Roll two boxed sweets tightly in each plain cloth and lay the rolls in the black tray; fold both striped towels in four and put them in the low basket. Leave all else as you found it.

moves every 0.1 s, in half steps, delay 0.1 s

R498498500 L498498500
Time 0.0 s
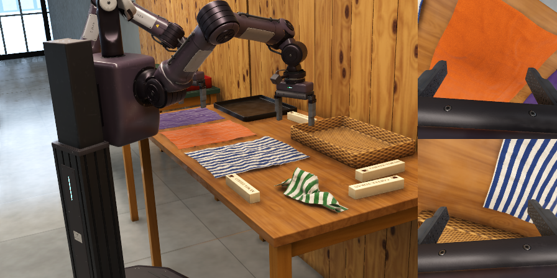C518 R560609639500600500427500568110e502524591 L474610719500600500427500568110e401506727

R498496500 L498496500
R496490499e502492502 L496492501e504494499
R496480499e502484502 L496482499e504484501
R496472499e505474503 L498474498e504476501
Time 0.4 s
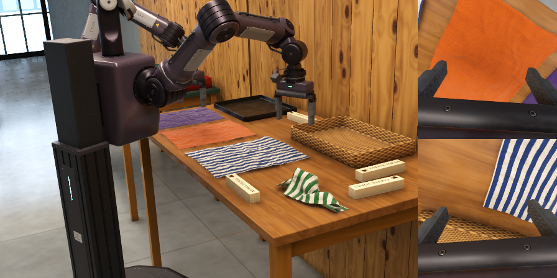C518 R560609639500600500427500568110e502523592 L474610719500600500427500568110e401505727

R498468500e505468503 L498468500e506468499
R498460500e505462503 L498460500e504462499
R498452500e503458504 L498454500e502460500
R496446499e499454504 L496448501e498458498
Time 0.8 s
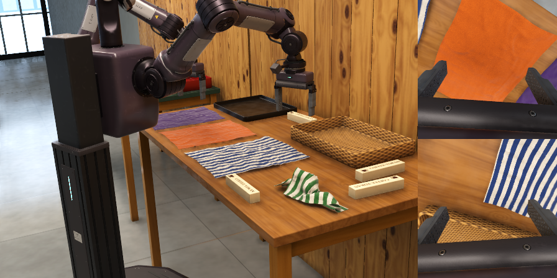C518 R560600639500600500427500568110e502516592 L474601719500600500427500568110e400498727

R496452499e501456504 L496452499e500458498
R496456501e503458504 L496456499e504460499
R498458500e505460503 L498458500e506462499
R498458500e505460503 L498458500e504462499
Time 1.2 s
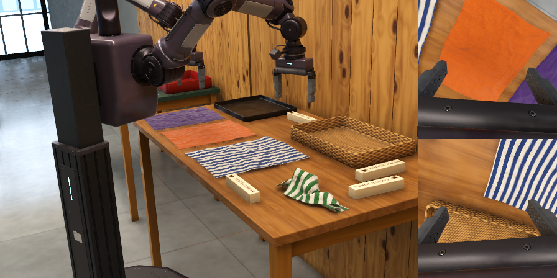C518 R560591639500600500427500568110e502506592 L474592719500600500427500568110e400489727

R496460499e504462501 L498462500e506462499
R496458499e502460502 L496460499e504462499
R496460501e505460503 L496460499e504462501
R498458500e505460503 L496458501e504460499
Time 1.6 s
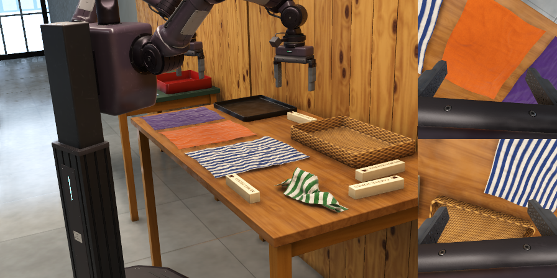C518 R560582639500600500427500568110e502497592 L474583719500600500427500568110e400480727

R498458500e505460503 L498460500e506460499
R496456499e503458504 L498458500e504460499
R496458499e503460504 L496458499e504460501
R496456501e503460504 L496456499e502460500
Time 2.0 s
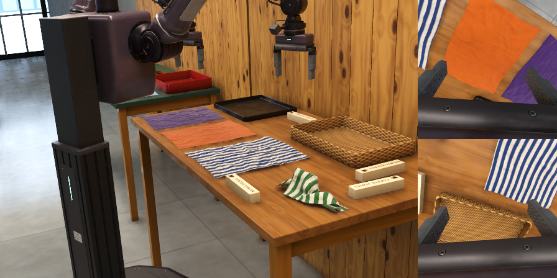C518 R560572639500600500427500568110e502488592 L475573719500600500427500568110e400471727

R496458501e505460503 L496458501e504462499
R498460498e505460503 L498460500e506462501
R498460498e505460503 L498460500e506462501
R498460500e505460503 L498462500e506462499
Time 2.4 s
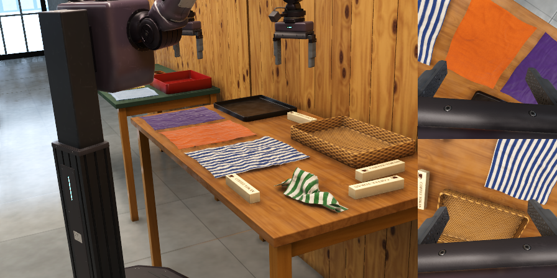C518 R560563639500600500427500568110e502479592 L474564719500600500427500568110e400462727

R496458501e503460504 L496460501e504460499
R496456499e503460504 L496458499e504460499
R496456499e503460504 L496458499e504460499
R496456501e503460504 L496458499e504462499
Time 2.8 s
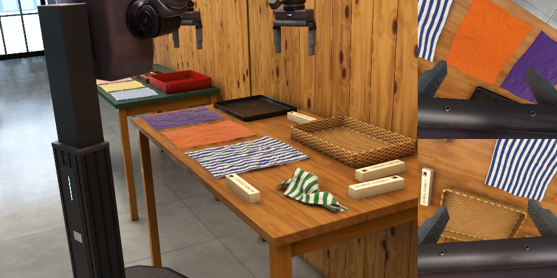C518 R560554639500600500427500568110e502470592 L474555719500600500427500568110e400453727

R496460501e505462503 L496460501e504462501
R496460499e505462503 L498460500e506462501
R496460499e505460503 L498460500e506462499
R496458501e503460504 L496458499e504460499
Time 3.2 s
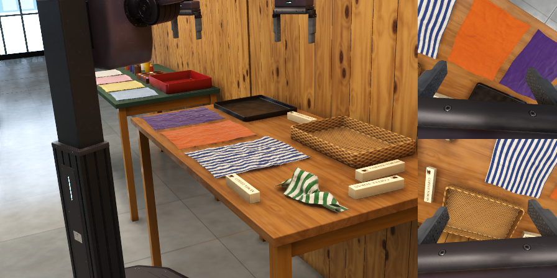C518 R560545639500600500427500568110e502462592 L475546719500600500427500568110e400444727

R496456501e503460504 L496458499e504460499
R496460499e505462503 L496462501e506462501
R498468498e507464503 L496470501e511464502
R498478500e509472502 L496478501e511472502
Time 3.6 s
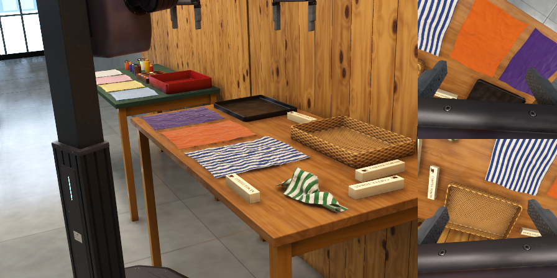C518 R560536639500600500427500568110e502453592 L474537719500600500427500568110e400435727

R496486501e507484503 L498486500e508484501
hold
hold
hold
hold
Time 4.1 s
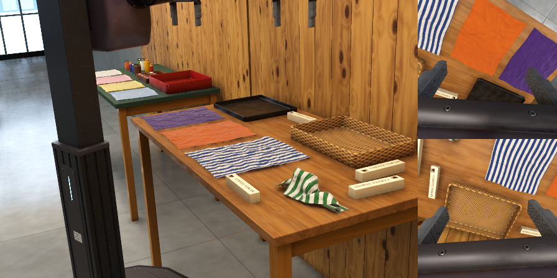C518 R560535639500600500427500568110e502449591 L475536719500600500427500568110e401431727

hold
L496498499 B500499499
B501495493
B502487483
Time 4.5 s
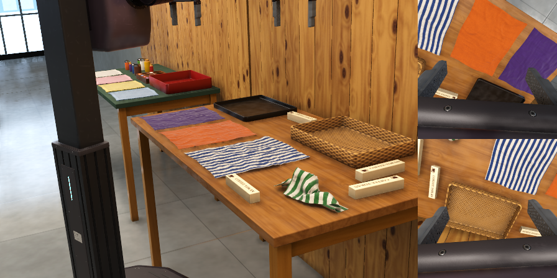C518 R560534639500600500427500568110e502449591 L474535719500600500427500568110e401431727

B504479471
B505471460
B506463450
B507457442
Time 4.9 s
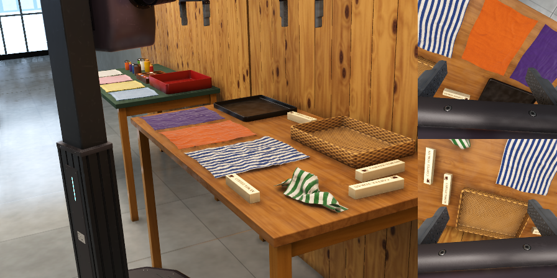C518 R564534623500600500433500574110e504449579 L486535710500600500433500574110e414431723

B507453436
B507450432
B507448430
B507448430
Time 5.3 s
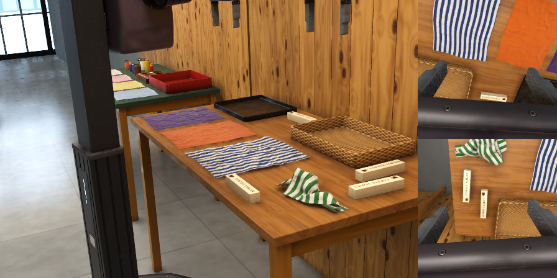C518 R573535579500600500448500586110e504449549 L513536680500600500448500585110e444431708

B506450432
B506452435
B506456440
B506462447
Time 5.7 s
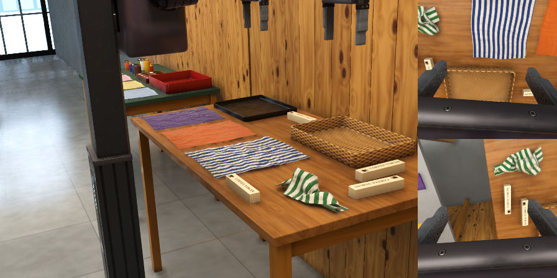C518 R572535532500600500467499594110e498449517 L534535643500600500467500594110e472431685

B505468455
R495496507 B504475466
B503483477
B502492488
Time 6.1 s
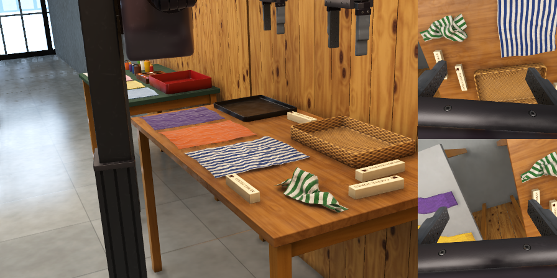C518 R565534503500600501480499598110e490449497 L542535618500600500480499598110e488431667

hold
hold
hold
hold
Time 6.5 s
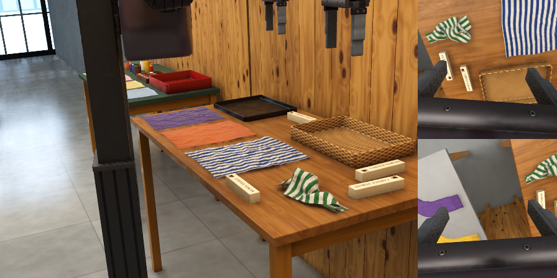C518 R563534498500600500483500599110e489449495 L543535614500600500483500599110e490431664

hold
hold
hold
hold
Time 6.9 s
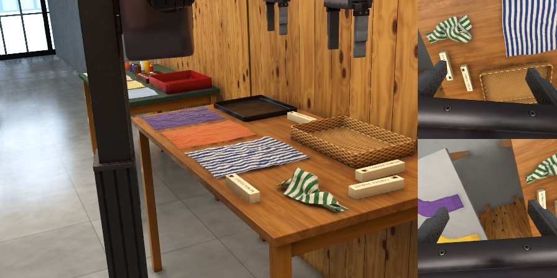C518 R563534497500600500483500599110e489449495 L544535613500600500483500599110e490431664

hold
hold
hold
L494500499
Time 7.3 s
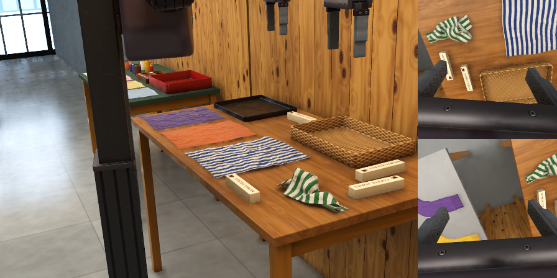C518 R564534498500600500483500599110e489449495 L544535613500600500483500599110e491431664

L495504495500498500500
L497508492498496502500
L496512491498494502500e519510505
L494516487498492502500e523512506
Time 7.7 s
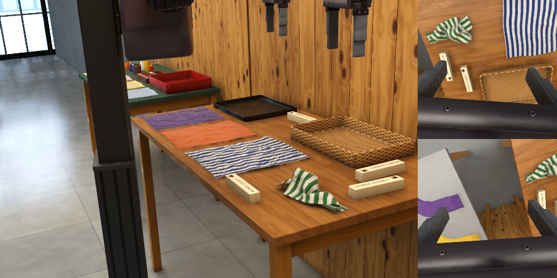C518 R563534497500600500483500599110e489449494 L544536612499600500481500598110e492431663

L491520485498492502500e527514503
L489522482498492502500e529518503
L488524478497488505500e533522504
L485526476497486505500e537526503
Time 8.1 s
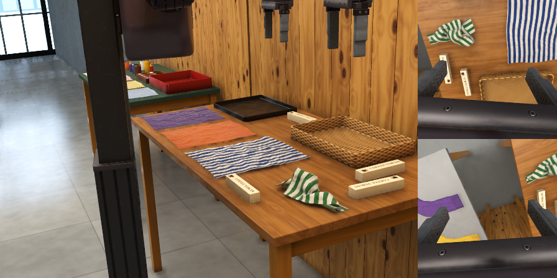C518 R563534498500600500483500599110e489449495 L543541609497600498475501597110e498435664

L485528472497486505500e542528505
L482530471497484507500e543534504
L480532469495482507500e545538504
L476534468495482507500e548544506
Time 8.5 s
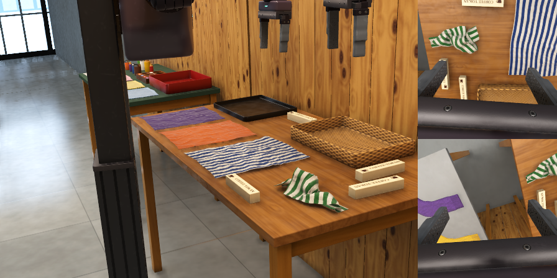C518 R563534498500600500483500599110e489449494 L540547603493600495464502593110e506441665

L474532466496480509500e547550504
L471530463496478509500e547556504
L470528461496476509500e547560504
L469528463496474511500e545566502
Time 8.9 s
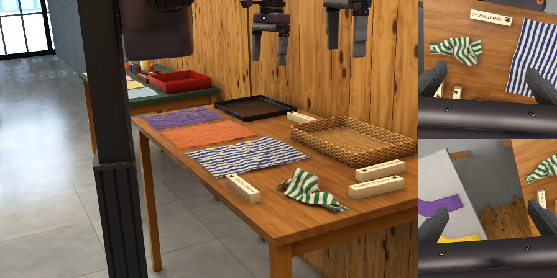C518 R563534498500600500483500599110e489449494 L535554595487599491450502587110e517452666

L467528463496472513500e543572502
L465524464497472515500e539574503
L463520464497470517500e535578502
L463520466499468516500e533588500
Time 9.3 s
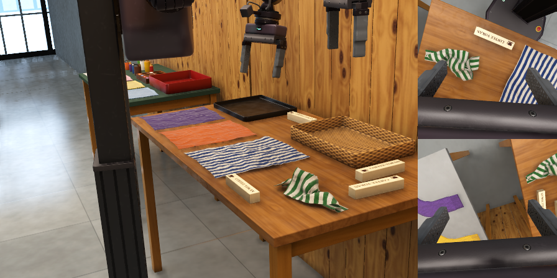C518 R563534498500600500483500599110e489449494 L529560587481597485435499576110e526467667

L464518468499468518500e529596501
L462516470500466520500e520596500
L464514472502464520500e514596499
L467512474502464520500e508598497
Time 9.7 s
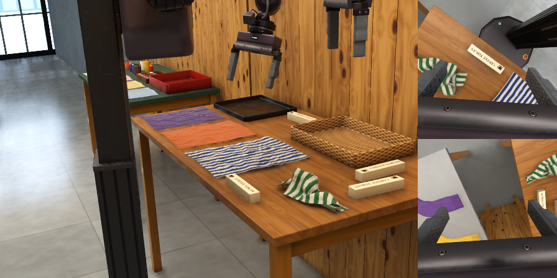C518 R563534497500600500483500599110e489449494 L521564580472594479419489558110e532487667

L468512471500462522500e500602498
L470514467498458523500e492600501
L474512460494454523500e484602503
L481508453492448524500e475600507
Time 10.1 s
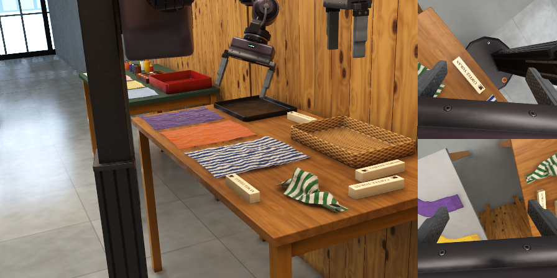C518 R563534497500600500483500599110e489449494 L514567573464588470409474532110e532510667

L488508447490442524500e467600508
L496504446489436526500e459598510
L504500446487430531500e451594511
L514500453488428533500e445590510
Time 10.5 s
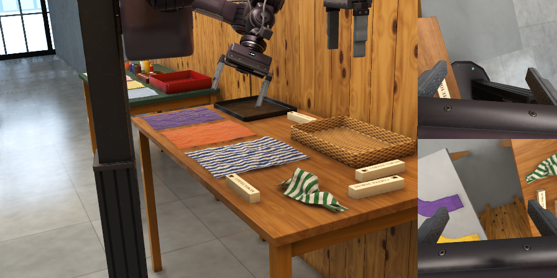C518 R563534498500600500483500599110e489449494 L512569560467577446411455490110e526532668

L519500462490426536500e438584507
L526504473493424540500e434578506
L530510484494424544500e428572507
L532516496496426545500e424568506
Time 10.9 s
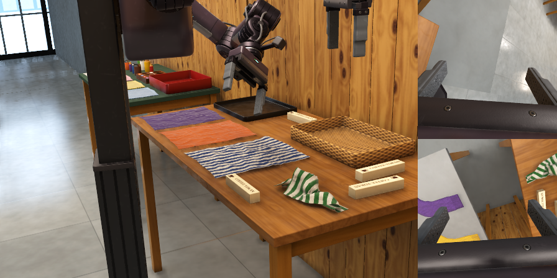C518 R563534497500600500483500599110e489449494 L516570551483566426445432452110e512550669

L532520506496426547500e421560502
L530530517499426549500e420552505
L525538526501430549500e419544503
L521544535503432548500e417538501
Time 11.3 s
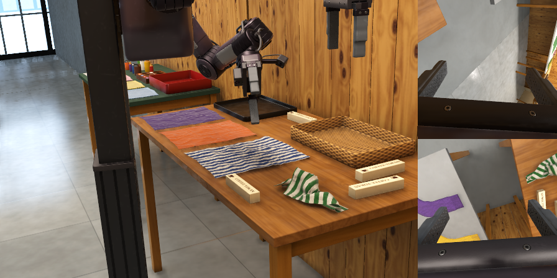C518 R563534497500600500483500599110e489449495 L523574552502561421498421439110e495564670

L516548542502432546500e419532503
L507552548504436546500e421526502
L499554551506438544500e423520500
L494554554508442541500e427514499
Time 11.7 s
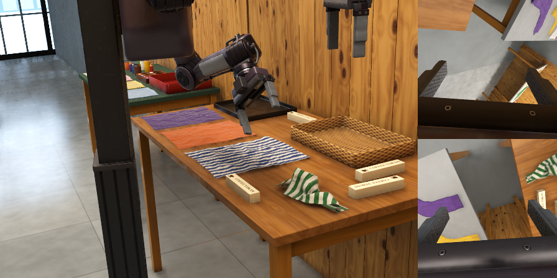C518 R563534498500600500483500599110e489449495 L528585562519568429562435455110e477571670

L486556555510444541500e431508500
L479554555509448537500e435504500
L475550553508452535500
L471548552510456533500
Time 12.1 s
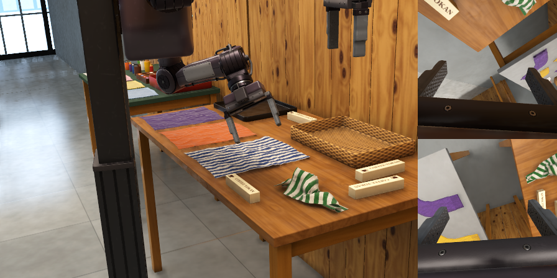C518 R563534498500600500483500599110e489449495 L525598573524579443591462486110e461573670

L469542550511458528500
L468538547511462524500
L467534543508468523500
L470530538508472521500
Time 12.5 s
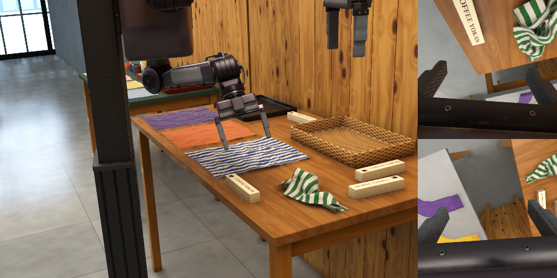C518 R563534498500600500483500599110e489449495 L519607584521587457597484515110e450573671

L474524533509476519500
L476518527509480515500
L480514522506484511500
L483512517505488507500
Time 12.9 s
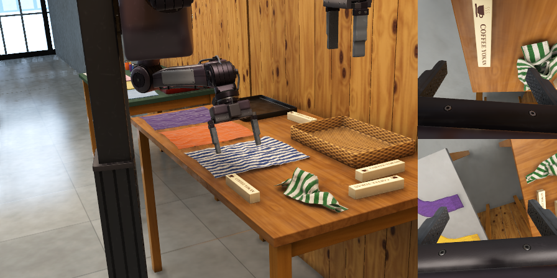C518 R563534498500600500483500599110e489449495 L513613592516593466594496533110e442572669

L488508512503492506500
hold
hold
hold
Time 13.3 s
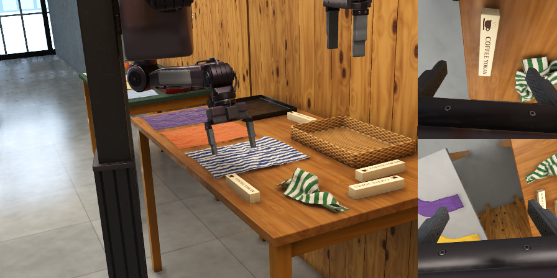C518 R563534498500600500483500599110e489449495 L510615594514594468592500539110e439571669

hold
R500502500
R502506498502500498500
R506510497503498495500
R509516494505498495500e498522480
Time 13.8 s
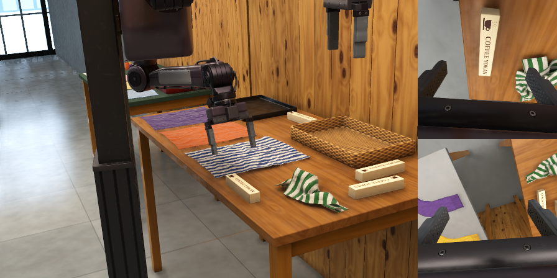C518 R564535497500600501483499599110e489449494 L510615594514594468592500539110e439571669

R513522494507498495500e502532475
R517526493507498493500e501536473
R521532492506498491500e499540472
R523538494508498488500e500548467
